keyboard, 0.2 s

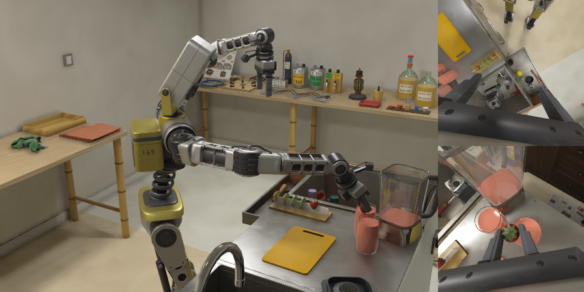R 476 798 1541, 54 82 19, 34 0 -94, 31. L 167 490 1947, 0 100 0, -21 0 98, 110. Base. Camera 956, -1 35 94, 100 2 0

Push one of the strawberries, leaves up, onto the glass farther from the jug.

R> f8 x1
